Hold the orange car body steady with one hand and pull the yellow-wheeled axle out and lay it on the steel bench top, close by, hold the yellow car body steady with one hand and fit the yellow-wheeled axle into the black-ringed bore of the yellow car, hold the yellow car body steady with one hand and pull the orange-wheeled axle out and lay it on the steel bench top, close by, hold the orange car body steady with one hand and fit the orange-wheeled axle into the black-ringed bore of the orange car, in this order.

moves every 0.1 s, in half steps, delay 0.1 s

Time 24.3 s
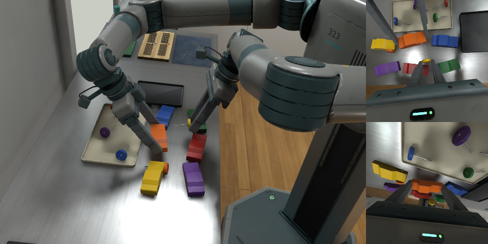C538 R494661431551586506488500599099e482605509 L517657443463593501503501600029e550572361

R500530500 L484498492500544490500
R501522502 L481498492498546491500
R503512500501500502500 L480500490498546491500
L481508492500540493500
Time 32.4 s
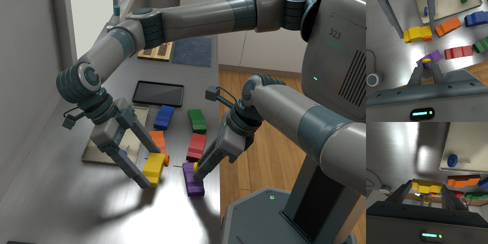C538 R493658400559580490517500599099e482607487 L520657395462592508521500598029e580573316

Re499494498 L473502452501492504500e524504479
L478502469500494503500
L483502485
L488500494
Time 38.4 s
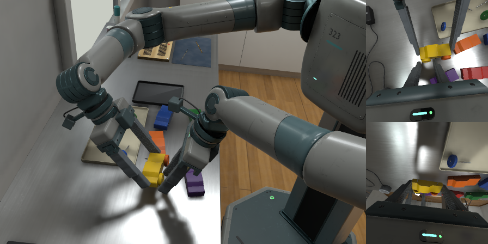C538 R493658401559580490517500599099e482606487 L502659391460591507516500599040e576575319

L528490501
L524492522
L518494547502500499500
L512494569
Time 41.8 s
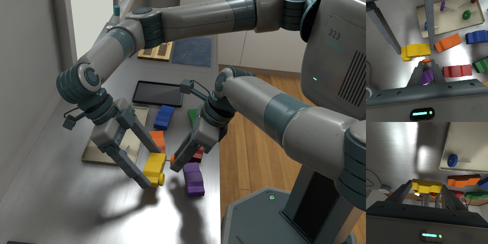C538 R493658401559580490516500599099e482606487 L509658406461592507517500599029e569573327

L554492491
L547492492
L534494494
hold
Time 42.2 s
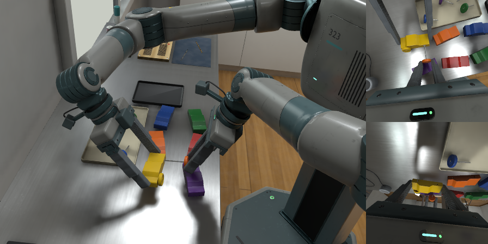C538 R493658401559580490517500599099e482606487 L517657405461592507517499599029e572572324

hold
hold
hold
R503514500498500501500 L504498482500486497500
R503530500 L504500462500470493500
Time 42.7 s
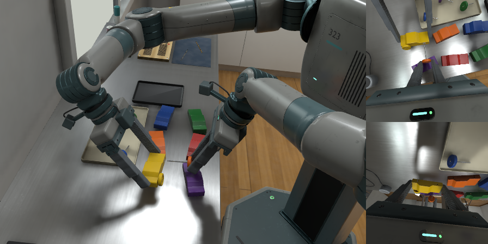C538 R493658401559580490516500599099e482606488 L518657404462592507515499599029e573572323

R504540502498502501500 L505500448500458490500
R504536502 L506500442500454490500
R503524500 L503500442500452490500
R503512500 L496500442500452490500
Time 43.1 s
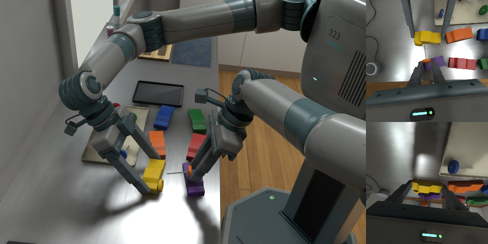C538 R493665401559580489517501598099e483610488 L518657395466594498491499600029e574572322

L478500449500454490500
L463502455500458490500
L460512468500468493500
L467526480499478496500
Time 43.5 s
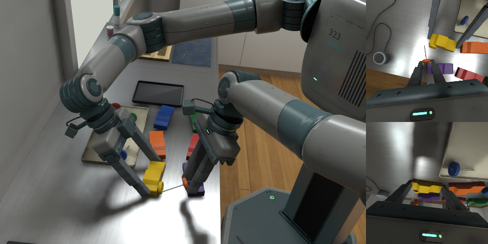C538 R493665401559580489517501598099e483610488 L513658388473596491467500594029e573572323

L481534489499488498500
L492536493
L500530497500498500500
L502524499
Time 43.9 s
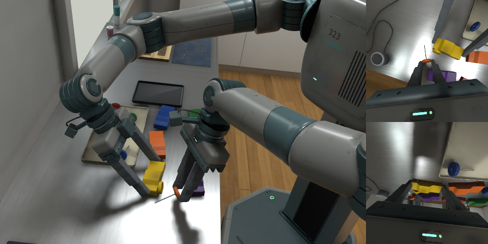C538 R493665401559580489517501598099e483610488 L510664386475596489462501593029e571576324

hold
L501506502
hold
L503500500500500500511
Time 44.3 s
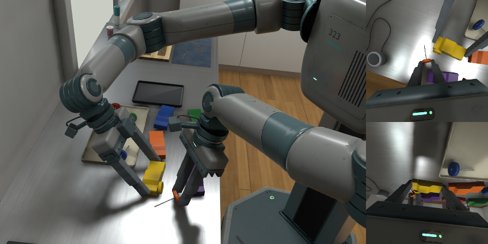C538 R493665401559580489517501598099e483610488 L510666386475596489462500592029e571578324

L503498500
hold
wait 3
L503488500
R503498500498500501510 L503476500e501480502
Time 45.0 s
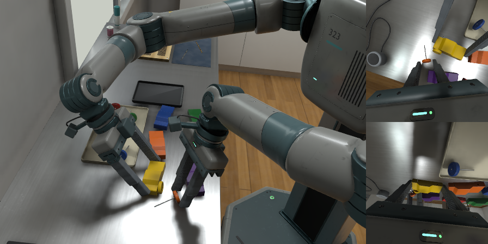C538 R493665401559580489517501598099e483610488 L510666386475596489462500592040e571578324

R503498500498500501507 L503468500
L503466500
L503476500
L502486499
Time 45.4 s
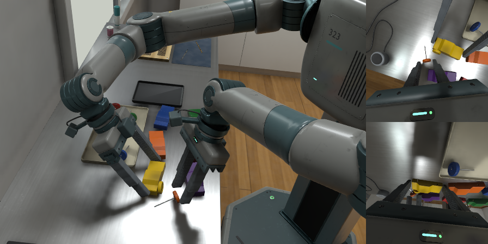C538 R493665401558581489517501598106e483610489 L510661386475596489462500592040e571573324

hold
hold
hold
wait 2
R503480500
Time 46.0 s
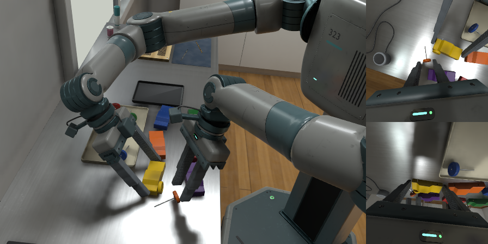C538 R493665401558581489517501598106e483610489 L510660386475596489462500592040e572573324

R502464499e495476491
R502448499
R502446506501498502500
R504456532502490503500
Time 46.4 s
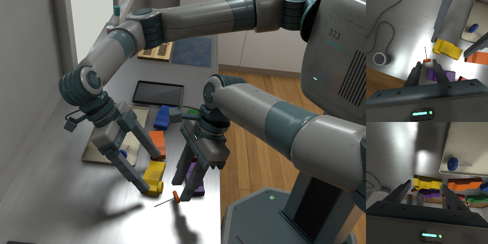C538 R493659401558581489517501599106e482606489 L510660386475596489462500592040e572573324

R504468565500482507500
R504484598500474510500
R504494620501468512500
R504502620501468512500
